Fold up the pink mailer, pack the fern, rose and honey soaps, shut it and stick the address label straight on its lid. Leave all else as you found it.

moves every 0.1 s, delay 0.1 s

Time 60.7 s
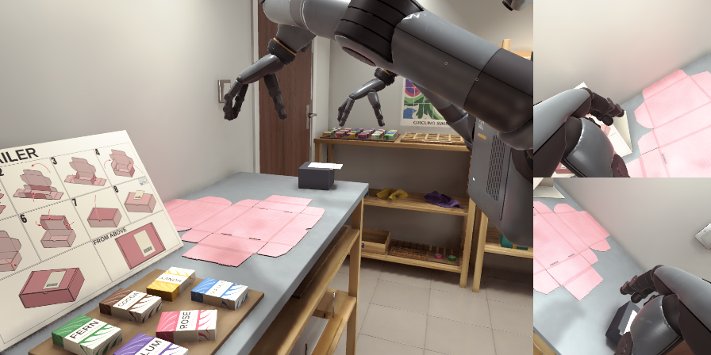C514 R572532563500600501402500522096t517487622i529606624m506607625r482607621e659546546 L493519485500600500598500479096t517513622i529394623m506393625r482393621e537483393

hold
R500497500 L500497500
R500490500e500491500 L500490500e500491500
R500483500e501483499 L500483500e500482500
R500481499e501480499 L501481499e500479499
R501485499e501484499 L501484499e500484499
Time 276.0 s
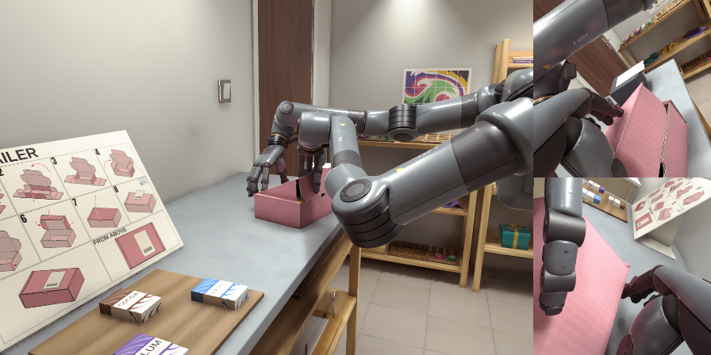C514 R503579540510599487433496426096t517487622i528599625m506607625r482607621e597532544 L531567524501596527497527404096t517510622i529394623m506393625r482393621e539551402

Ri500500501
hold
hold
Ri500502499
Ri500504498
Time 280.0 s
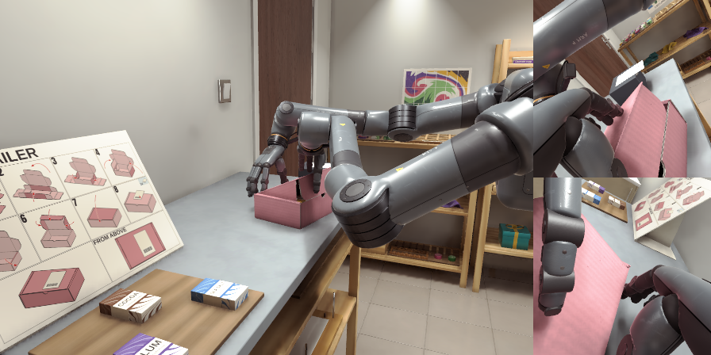C514 R503579539509599487433496426096t517487622i528597626m506607625r482607621e597532544 L531567523501596527497527404096t517509622i529393623m506393625r482393621e539551402

Ri500499500
Li500498498
Li500497498
Ri500498501
hold
Ri500499500
Ri500501499
Ri500502499
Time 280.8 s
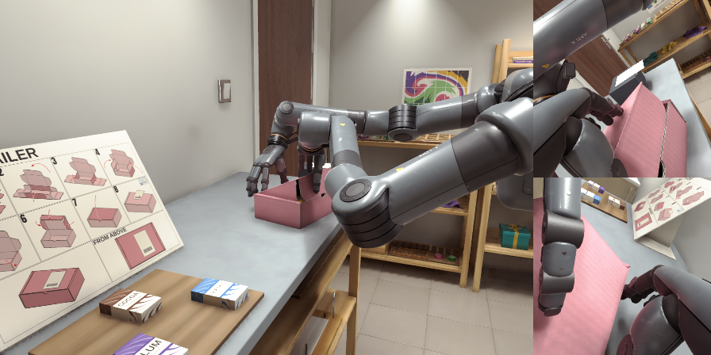C514 R503579539509599487433496426096t517487622i528598626m506607625r482607621e597532544 L531567523501596527497527404096t517509622i529392623m506393625r482393621e539551402

Ri500500501 Li500497498
hold
Ri500499500
Ri500501499
Ri500502499
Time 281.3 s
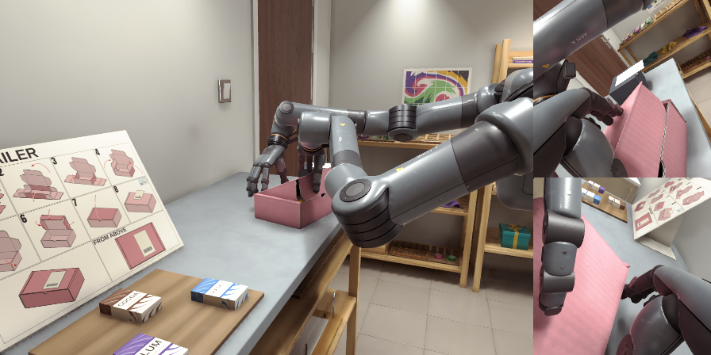C514 R503579540509599487433496426096t517487622i528598626m506607625r482607621e597532544 L531567523501596527497527404096t517509622i529392623m506393625r482393621e539551402

Ri500501500
Ri500499501
hold
Ri500501499
Ri500502499
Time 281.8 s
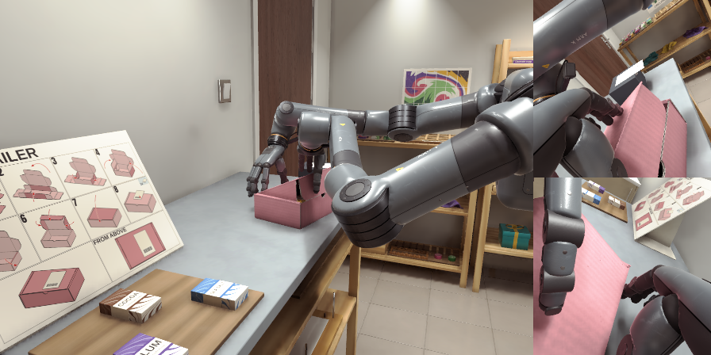C514 R503579540509599487433496426096t517487622i528598626m506607625r482607621e597532544 L531567523501596526497526404096t517509622i529392623m506393625r482393621e539551402

Ri500504498
Ri500501500
hold
Ri500499500
Ri500501500
Ri500502499 L500503501497500500500
L502505504491499500500
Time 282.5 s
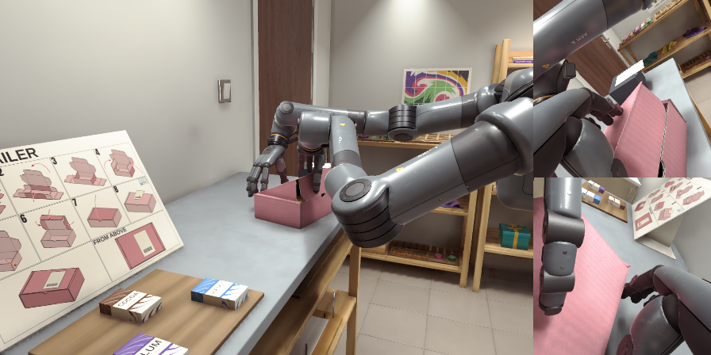C514 R503579540510599487433496426096t517487622i528599625m506607625r482607621e597532544 L531567523501597525497525403096t517509622i529391622m506393625r482393621e539551402

Ri500501500 L504507505485498501500
Ri500502500 L506509503483498501500i500499499
L507512501483499500500t499498500i500501500
Ri500501499 L507518501484500499500t500499500
R500501502 L507524501486500499500i500504501
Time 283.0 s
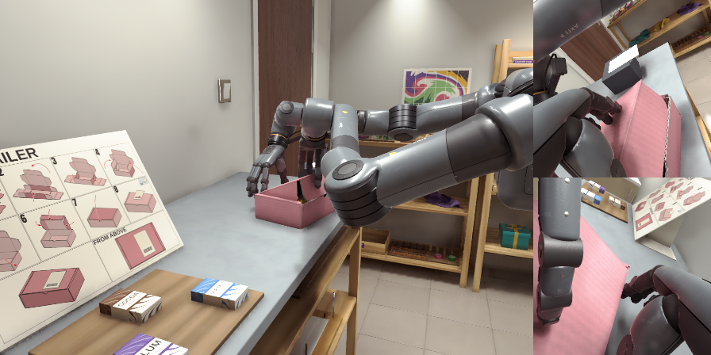C514 R503579539509599487433497425096t517487622i528599625m506607625r482607621e597532544 L532566524500600506502506400096t515508622i530387620m506391624r482393621e537544411

Ri500501500 L507528501t501503501i499505502m500503501
Ri500501500 L506531501t501504500i499507502
Rt501499500 Lt501504500i499508503m500504502
Ri500499500 L505528501488503499500i499509503m500505502
L504522500488504499500t501501500i499510503
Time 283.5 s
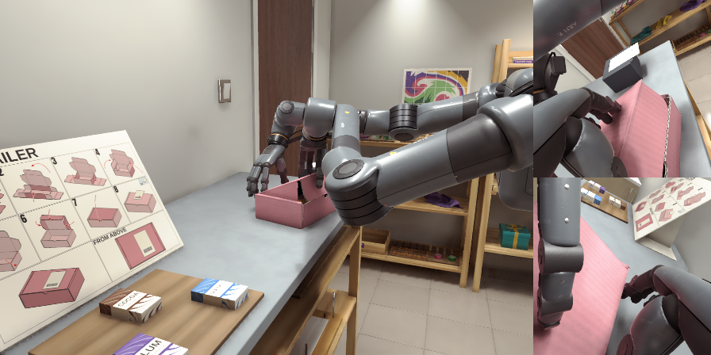C514 R503579539509599487433497425096t516487622i528598625m506607625r482607621e597532544 L532567524499600508503508400096t516513622i530387620m506391624r482393621e537545411

Rt502500500i500498501 L503515499488505499500i499510504m500506502
L502509498490506499500i499511504
Ri500499500 L502505497491506500500i499512504
R500499500i501506498 L503505496492504500500i499511504m500505501
Rt499500500i501509498 Lm500501500
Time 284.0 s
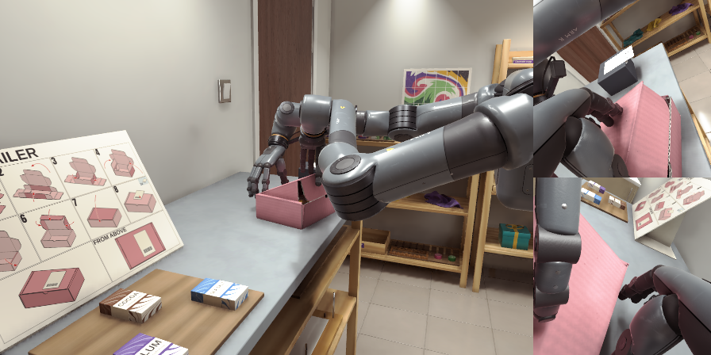C514 R503579540510599487433496426096t518487622i528598625m506607625r482607621e598532544 L532565524500600505497505400096t517513622i529392622m506396626r482393621e536543412

R498500499 L500508496m500498499
R498501499 Li499508502
Lm500498499
R500501500i500502499 L501507497496500501500m500498500
R502501502500501500500 L503502497499500504500m500499500
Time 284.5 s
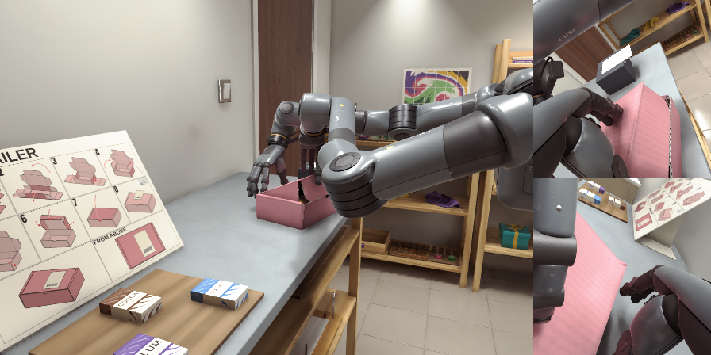C514 R503579539509599487433496425096t517487622i529604624m506607625r482607621e597532544 L532565524500600504497504400096t517513622i529392623m506394625r482393621e536542412

R504500503e509501508 L505498497503499506500i499508502
R505499504500501500500 L505500497507499507500i500504501
R505500504500502500500 L504503496510499508500i500499499
R503501502 L503504496513499508500i501494498
L501504497513499507500t499498501i501491498
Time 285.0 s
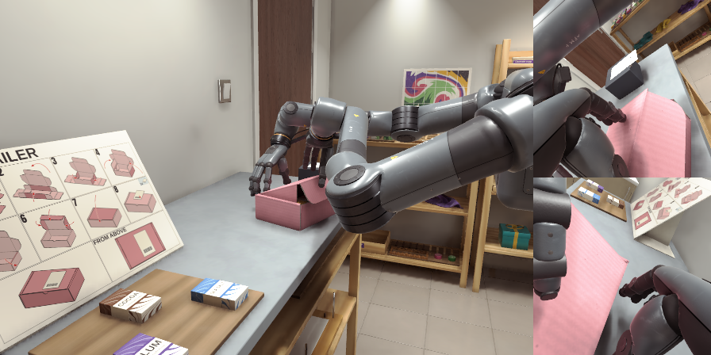C514 R505579541509599487432496427096t517487622i529602625m506607625r482607621e601533547 L534565522487597520498519402096t518515621i528402626m506393625r482393621e538549403

L498503500511499506500
R500500501 L496503503508499505500t498497501
L494503505
L493502505t498495501i500499500
Ri501505498 Lt498494502
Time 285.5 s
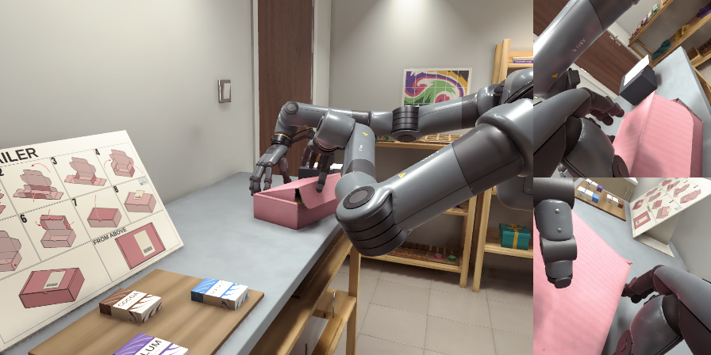C514 R505579541509599487431496427096t517487622i529603625m506607625r482607621e601533547 L532566524480593530498530405096t519516621i529394623m506393625r482393621e541553400

R500500498i501506498 Lt497493502
Lt496493502
Ri501506498
Lt495493502
hold
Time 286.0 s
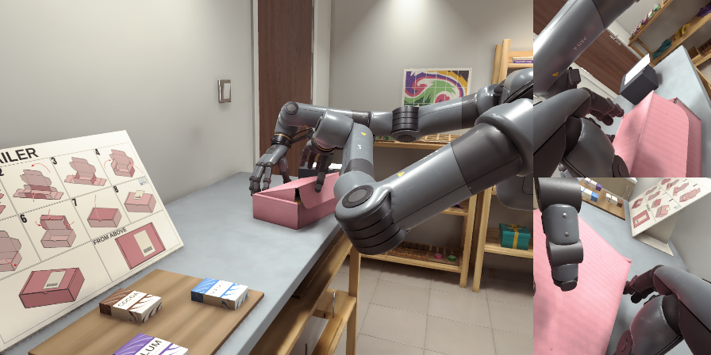C514 R505579542509599487431497428096t516487622i529607623m506607625r482607621e601533547 L532566524480593530498530405096t518515621i529394623m506393625r482393621e541553400

Rt501500500 Lt495492502
hold
L498498500
Ri500502499 L498494500502501501500t495492502
L497490500503502501500
L496489500503502501500
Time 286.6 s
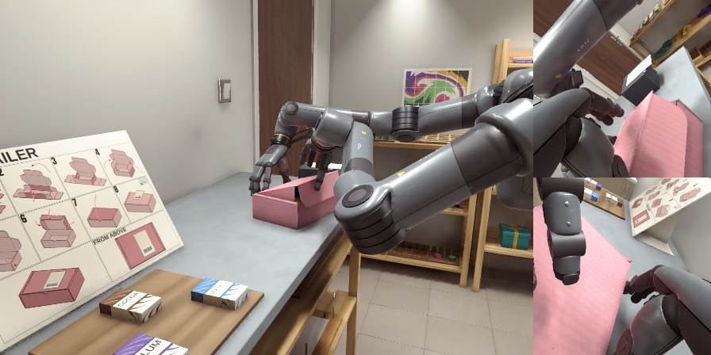C514 R505579542509599487431497428096t516487622i529606623m506607625r482607621e601533547 L531564524480593532498532405096t517513622i529394623m506393625r482393621e540553400

L496489501502502501500
Rt502500500 L495490503
L494490504501501500500
L494492504t495495501
L493495504
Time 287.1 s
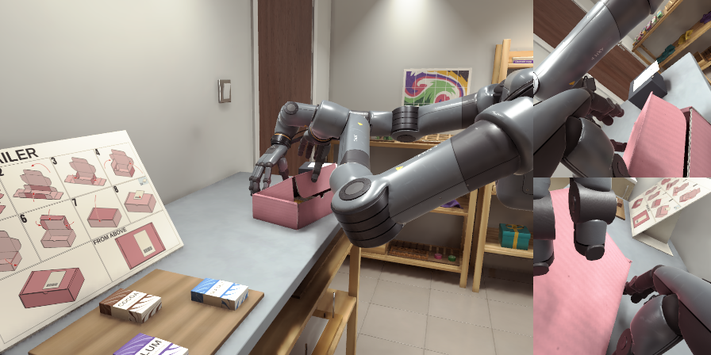C514 R505579541509599487431497428096t517487621i529606623m506607625r482607621e601533547 L530558525481592533497533406096t517512622i529394623m506393625r482393621e539550401

Rt502499500 L492498505t495495501
Rt502498499 L492500505
Rt502497499 Lt495495501
Rt501496498
Rt501496498
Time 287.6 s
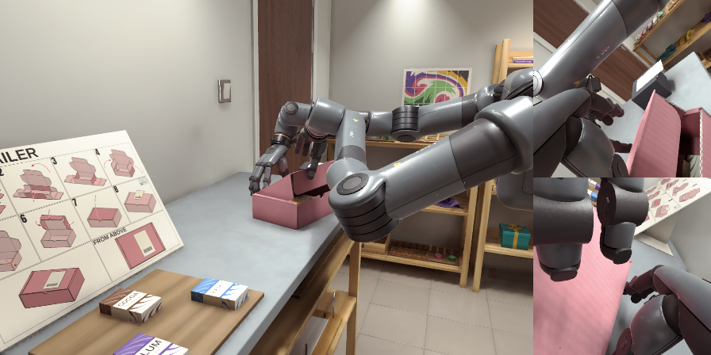C514 R504579542509599487431497428096t517484620i529606624m506607625r482607621e601533547 L528557527481592533497533406096t517513622i529394623m506393625r482393621e538549403

Rt501495498
L498503500
L499508499
Rt501499499 L501512498
L501514498499501501500
L501514498498502501500
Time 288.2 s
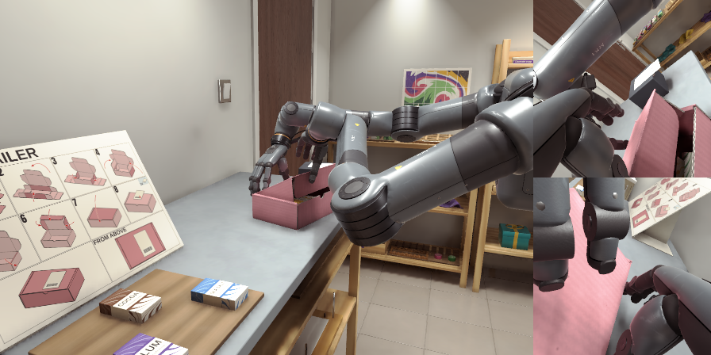C514 R505579542509599487431497428096t516481619i529606624m506607625r482607621e601533547 L529561526481593533497533405096t517513622i529394623m506393625r482393621e539551402

L501514498497501500500
Rt502501500 L501514499496501500500
Rt502502501 L502514499495501501500
Ri500503498 L501512499495501501500
L500507500
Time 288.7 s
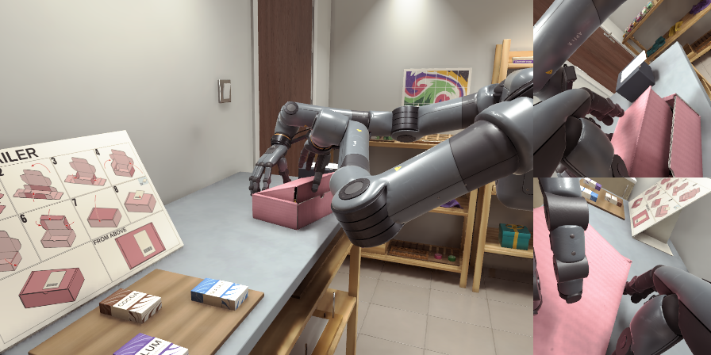C514 R505579542509599487431497428096t517482619i529606623m506607625r482607621e601533547 L530568524480595524496524403096t517512622i529394623m506393625r482393621e539551403

Rt501501500 Lt496495501
hold
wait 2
Ri500504498 Lt496496501
hold
Ri501505498
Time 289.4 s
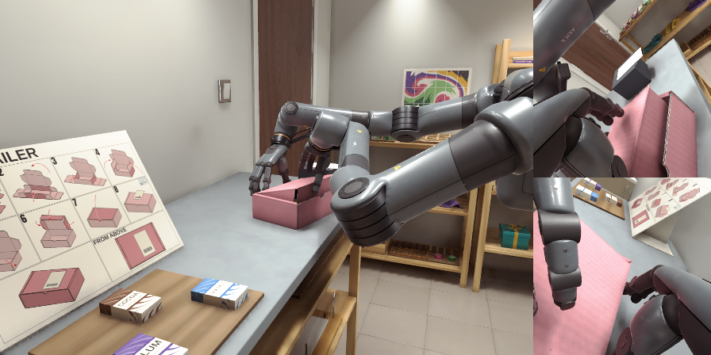C514 R505579542509599487431497428096t517482618i529606624m506607625r482607621e601533547 L531569524480595524496523403096t517513622i529394623m506393625r482393621e539551403

Ri501505497
hold
L498501500498502497500
L498502498493502493500
Ri501505497 L498501497490502490500
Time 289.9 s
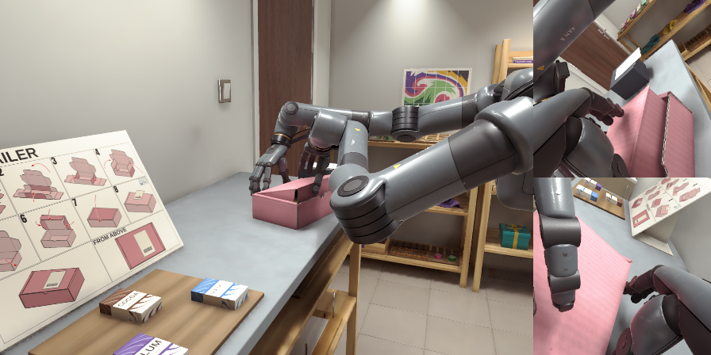C514 R505579542509599487431497428096t517483618i529607623m506607625r482607621e601533547 L531569524486597519496519402096t517512622i529394623m506393625r482393621e538549404

L500500497490502490500t497496501
Ri501505497 L502501497490501491500
Rt500503503 L503503497490500493500t497498500
Rt499504503i501505497 L503503498493500496500t498499500
L502502499496500499500t499501499
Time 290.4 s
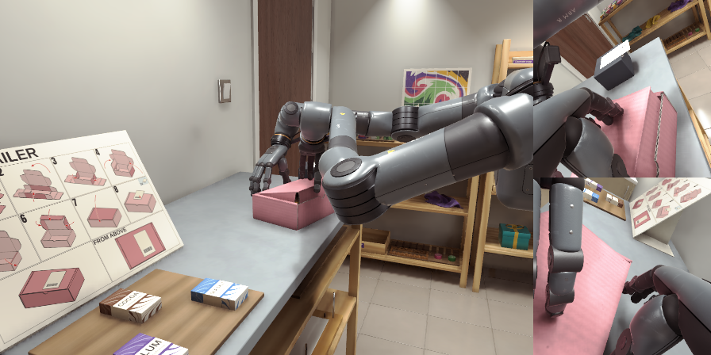C514 R505579541509599487431497427096t517486621i529607623m506607625r482607621e601533547 L532570522500600503498503400096t515509623i529392623m506392624r482393621e536544410

Ri501505497 Li500503501
Lt500502499
Lt502503499
Lt502503500i500503501
Lt502502500
Lm500502500
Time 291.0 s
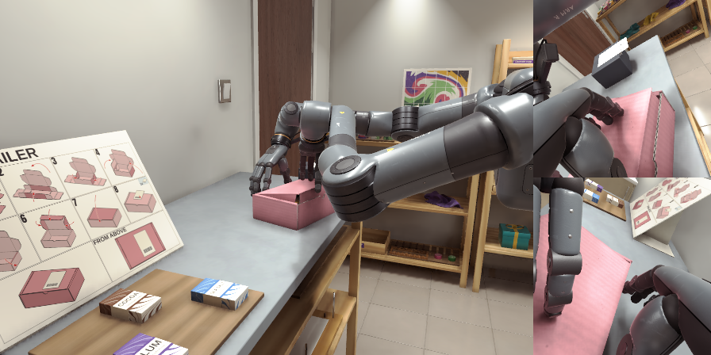C514 R505579541509599487431496427096t517487622i529608623m506607625r482607621e601533547 L532570522500600502498502400096t516513622i529393623m506392624r482393621e536543410

Lm500502501
hold
Li500503501
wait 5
Li500502500m500502500
hold
hold
Ri500504498 Li500503501
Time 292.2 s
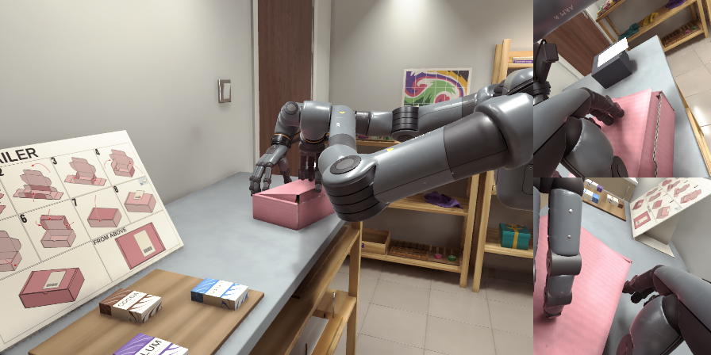C514 R505579541509599487432496427096t517487622i529608623m506607625r482607621e601533547 L532570522500600502498502400096t517513622i529397624m506393625r482393621e536543410

Li500504501
Li499506502
Li499507502
Li499508502
Li499508502
Li499508502m500499500
Li499508502
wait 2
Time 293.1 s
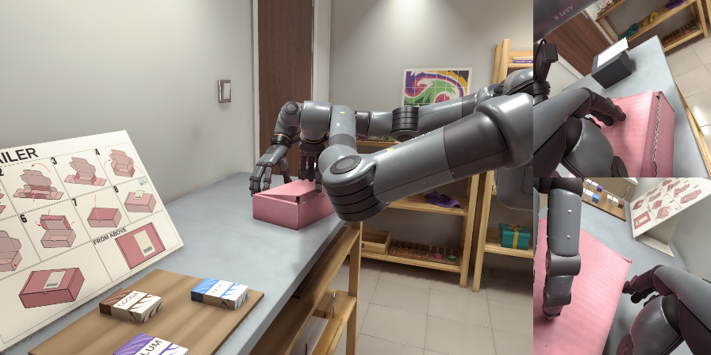C514 R505579541509599487432496427096t517487622i529608623m506607625r482607621e601533547 L532570522500600502498502400096t517513622i528403626m506394625r482393621e536543410

Ri500503498
Ri500503498
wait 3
Ri500504498 Li500503501
hold
Li500503500
Li500502500
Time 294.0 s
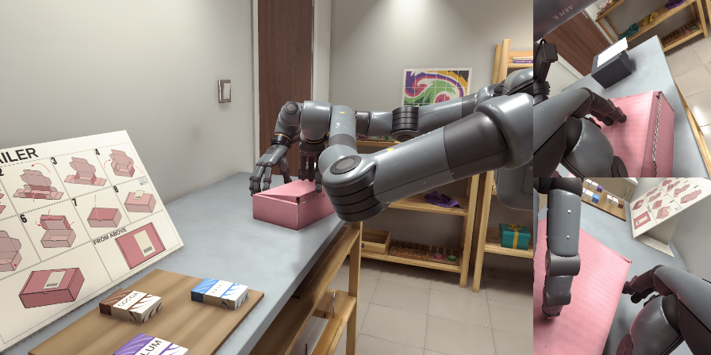C514 R505579541509599487432496427096t517487622i529607623m506607625r482607621e601533547 L532570522500600502498502400096t517513622i528404626m506393625r482393621e536543410

Ri500504497
Li500503501
hold
L501503499498500500500
L502507497496500500500i500501500
L502509497496500500500i500500499
L501509499497500500500
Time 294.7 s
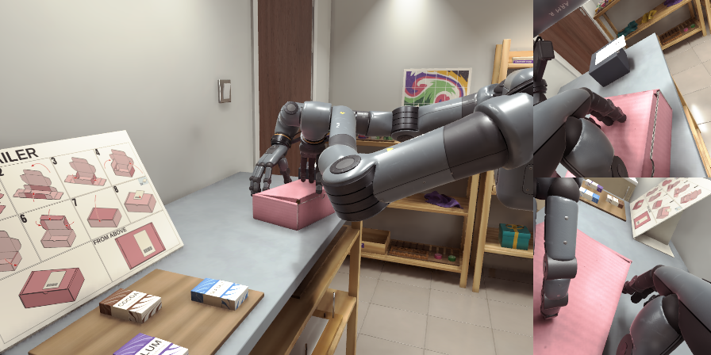C514 R505579541509599487432496427096t517487622i529608623m506607625r482607621e601533547 L532572521500600498498498400096t517513622i528404626m506393625r482393621e536543411

L501506499i500501500
Ri501505497 Li501495500
Ri501505497 L500499499500501500500i501493499
Ri501504497 L498493499500503500500i501492498
L497487498501503500500
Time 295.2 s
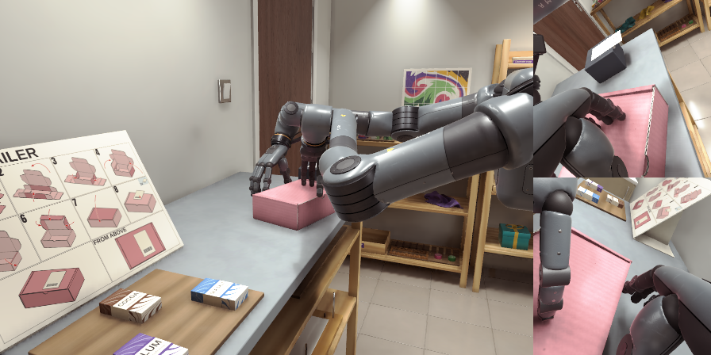C514 R505579541509599487432496427096t517487622i529608623m506607625r482607621e601533547 L533573520500600498497498400096t517513622i529398625m506393625r482393621e536543410

L497484497502503500500
Ri500501500 L499488498502503500500
Ri500499500
L500498500
hold
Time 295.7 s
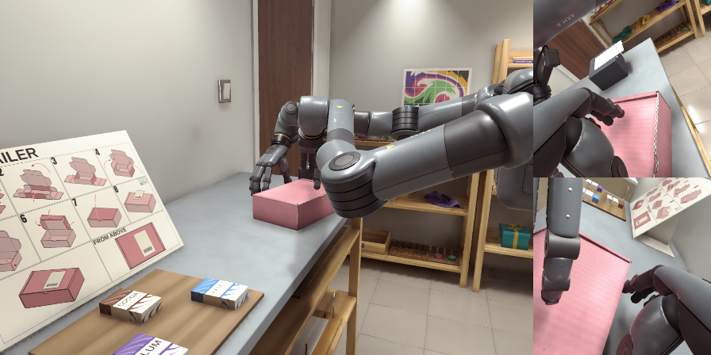C514 R505579541509599487432496427096t517487622i529608623m506607625r482607621e601533547 L532567520500600500492500400096t517513622i529395624m506393625r482393621e535542410

Ri500499501
L500500500
hold
hold
hold
Ri500499500
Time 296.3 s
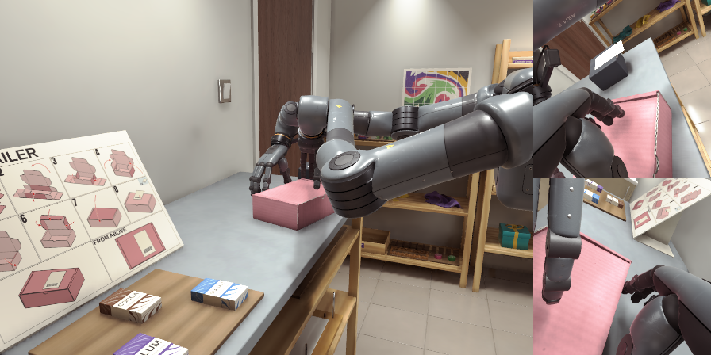C514 R505579541509599486432496427096t517487622i529607623m506607625r482607621e601533547 L531567520500600500493500400096t517513622i529395624m506393625r482393621e535542410

hold
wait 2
Ri500499501
hold
hold
Ri500499500
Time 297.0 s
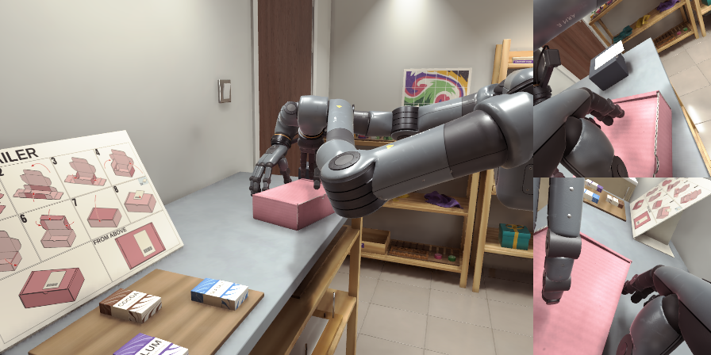C514 R505579541509599487432496427096t517487622i529606624m506607625r482607621e601533547 L531567520500600500493500400096t517513622i529395624m506393625r482393621e535542410

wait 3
Ri500499500
Ri500498501
Ri500496501
Ri500495501
hold
